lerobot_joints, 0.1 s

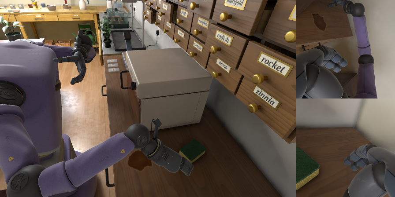R joints 60 71 -38 87 50 -67 77, 612 -569 69, 35 22 -91, 54 -84 0, 83, tips 17 -11 104, 26 92 107, 7 92 107. L joints 87 -1 -57 104 -81 57 -73, 311 -190 289, -80 -60 2, -46 64 61, 83, tips 17 11 104, 26 -92 107, 7 -92 107. Torso joints 241. Camera 384 -832 599, 31 73 -61, 93 -37 3
{"right_j1.pos": 60.3, "right_j2.pos": 71.1, "right_j3.pos": -37.9, "right_j4.pos": 86.6, "right_j5.pos": 49.8, "right_j6.pos": -67.1, "right_j7.pos": 77.0, "right_grip.pos": 100, "right_thumb_x.pos": 16.7, "right_thumb_y.pos": -10.9, "right_thumb_z.pos": 104.2, "right_index_x.pos": 26.3, "right_index_y.pos": 91.8, "right_index_z.pos": 106.6, "right_middle_x.pos": 7.2, "right_middle_y.pos": 91.8, "right_middle_z.pos": 106.6, "left_j1.pos": 87.0, "left_j2.pos": -0.5, "left_j3.pos": -56.8, "left_j4.pos": 103.5, "left_j5.pos": -80.5, "left_j6.pos": 57.4, "left_j7.pos": -72.6, "left_grip.pos": 100, "left_thumb_x.pos": 16.8, "left_thumb_y.pos": 10.8, "left_thumb_z.pos": 104.2, "left_index_x.pos": 26.3, "left_index_y.pos": -91.8, "left_index_z.pos": 106.6, "left_middle_x.pos": 7.2, "left_middle_y.pos": -91.8, "left_middle_z.pos": 106.6, "t1.pos": 240.8}

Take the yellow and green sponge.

{"right_j1.pos": 67.8, "right_j2.pos": 64.0, "right_j3.pos": -43.4, "right_j4.pos": 80.0, "right_j5.pos": 43.2, "right_j6.pos": -70.6, "right_j7.pos": 84.1, "right_grip.pos": 100, "right_thumb_x.pos": 16.7, "right_thumb_y.pos": -10.8, "right_thumb_z.pos": 104.2, "right_index_x.pos": 26.3, "right_index_y.pos": 91.7, "right_index_z.pos": 106.6, "right_middle_x.pos": 7.2, "right_middle_y.pos": 91.7, "right_middle_z.pos": 106.6, "left_j1.pos": 86.9, "left_j2.pos": -0.5, "left_j3.pos": -56.9, "left_j4.pos": 103.5, "left_j5.pos": -80.5, "left_j6.pos": 57.4, "left_j7.pos": -72.6, "left_grip.pos": 100, "left_thumb_x.pos": 16.7, "left_thumb_y.pos": 10.8, "left_thumb_z.pos": 104.2, "left_index_x.pos": 26.3, "left_index_y.pos": -91.8, "left_index_z.pos": 106.6, "left_middle_x.pos": 7.2, "left_middle_y.pos": -91.8, "left_middle_z.pos": 106.6, "t1.pos": 241.3}
